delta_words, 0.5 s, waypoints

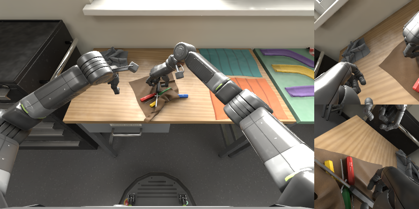R 4 536 472, 0 100 0, -100 0 8, 16, tips 17 25 106, 17 69 108, 6 44 74, -10 40 66, -21 39 60. L -169 455 399, 1 100 0, 17 0 -99, 16, tips 17 -25 106, 17 -69 108, 6 -44 74, -10 -40 66, -22 -39 59. Base. Head 0 52. Camera 1338, 0 83 56, 100 0 0

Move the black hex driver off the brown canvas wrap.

R right 1 down 16 tipaway 0 open 1t501500500i500500500m500500500r500500500l500500501 L right 0 close 1t500500500i500500500m500500500r500500500l500500500 B500500500 E499500
